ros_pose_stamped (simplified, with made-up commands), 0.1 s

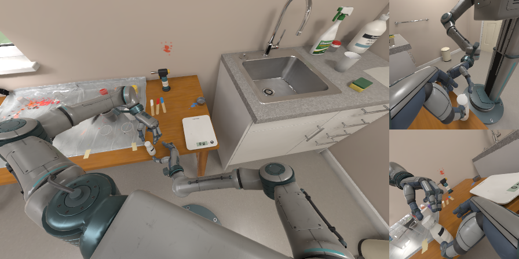R 337 301 817, 7 95 -30, 100 -7 1, 70, tips 15 5 122, 21 90 123, 4 90 123, -13 90 120, -28 90 104. L 347 350 874, -50 -9 -86, -18 98 1, 44, tips 15 -18 122, 24 -77 123, 7 -77 123, -8 -31 78, -18 -32 70. Camera 116 26 1455, 52 21 -83, 37 -93 0
right_pose: {position: {x: 0.3366, y: 0.3008, z: 0.8173}, orientation: {x: -0.589, y: -0.551, z: -0.436, w: 0.399}}
right_gripper: {position: 0.0698}
right_thumb: {thumb_x: 0.0151, thumb_y: 0.0051, thumb_z: 0.1219}
right_index: {index_x: 0.0207, index_y: 0.0902, index_z: 0.1225}
right_middle: {middle_x: 0.0037, middle_y: 0.0897, middle_z: 0.1231}
right_ring: {ring_x: -0.0126, ring_y: 0.0902, ring_z: 0.1196}
right_little: {little_x: -0.0276, little_y: 0.0904, little_z: 0.1038}
left_pose: {position: {x: 0.3467, y: 0.3497, z: 0.8743}, orientation: {x: 0.088, y: -0.961, z: 0.020, w: 0.263}}
left_gripper: {position: 0.0443}
left_thumb: {thumb_x: 0.0152, thumb_y: -0.0179, thumb_z: 0.1223}
left_index: {index_x: 0.0238, index_y: -0.0770, index_z: 0.1231}
left_middle: {middle_x: 0.0067, middle_y: -0.0773, middle_z: 0.1226}
left_ring: {ring_x: -0.0083, ring_y: -0.0313, ring_z: 0.0779}
left_little: {little_x: -0.0182, little_y: -0.0322, little_z: 0.0702}

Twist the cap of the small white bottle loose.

right_pose: {position: {x: 0.3365, y: 0.2973, z: 0.8174}, orientation: {x: -0.593, y: -0.549, z: -0.430, w: 0.402}}
right_gripper: {position: 0.0702}
right_thumb: {thumb_x: 0.0146, thumb_y: 0.0054, thumb_z: 0.1218}
right_index: {index_x: 0.0207, index_y: 0.0903, index_z: 0.1230}
right_middle: {middle_x: 0.0037, middle_y: 0.0899, middle_z: 0.1231}
right_little: {little_x: -0.0277, little_y: 0.0904, little_z: 0.1034}
left_gripper: {position: 0.0442}
left_thumb: {thumb_x: 0.0152, thumb_y: -0.0180, thumb_z: 0.1223}
left_index: {index_x: 0.0235, index_y: -0.0775, index_z: 0.1231}
left_middle: {middle_x: 0.0067, middle_y: -0.0774, middle_z: 0.1225}
left_ring: {ring_x: -0.0083, ring_y: -0.0312, ring_z: 0.0774}
left_little: {little_x: -0.0178, little_y: -0.0324, little_z: 0.0708}
